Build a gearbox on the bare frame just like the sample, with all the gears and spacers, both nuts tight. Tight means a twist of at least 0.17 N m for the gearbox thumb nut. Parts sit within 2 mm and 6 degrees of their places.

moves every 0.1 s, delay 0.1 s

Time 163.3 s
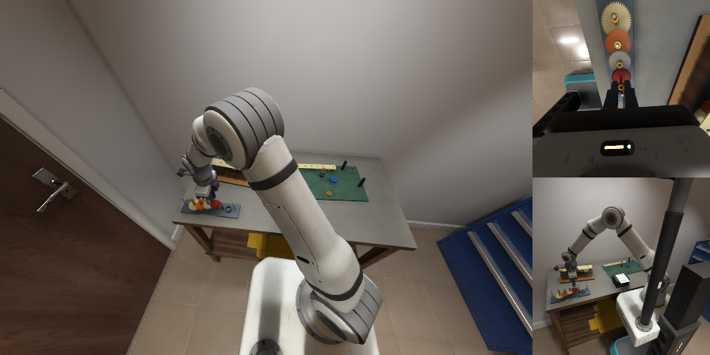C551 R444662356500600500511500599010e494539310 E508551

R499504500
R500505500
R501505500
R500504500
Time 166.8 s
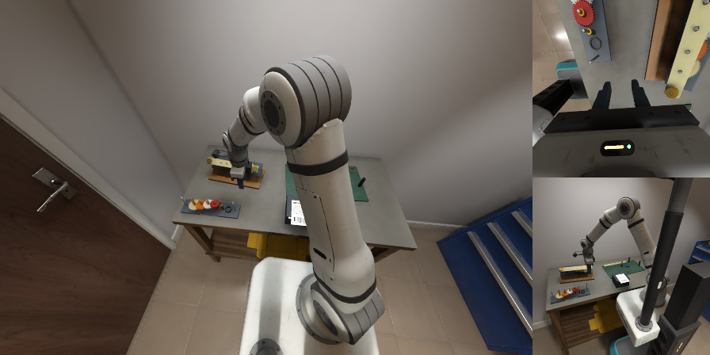C551 R480650369499600500511500599036e514529310 E508551

R553501520
R553502520
R553502520
R553502520
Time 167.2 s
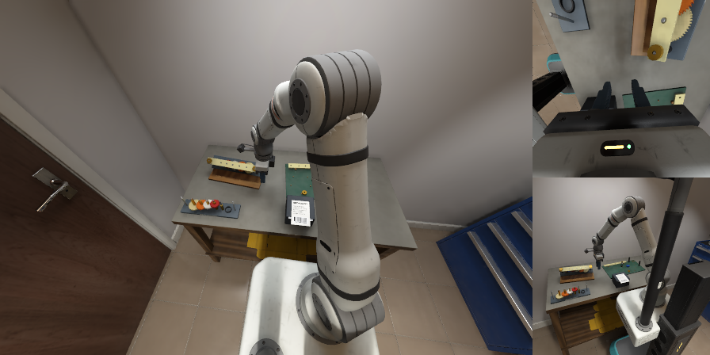C551 R502650378499600500511500599036e524528314 E508551

R552501520
R552502520
R553502520
R553502520
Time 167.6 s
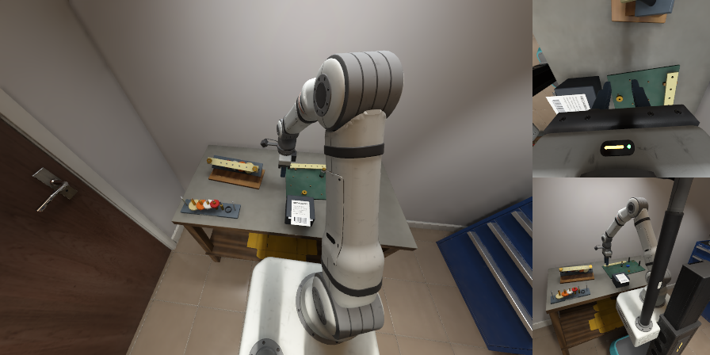C551 R524651386499600500511500599036e534529318 E508551

R553501520
R553501519
R553501520
R552502520
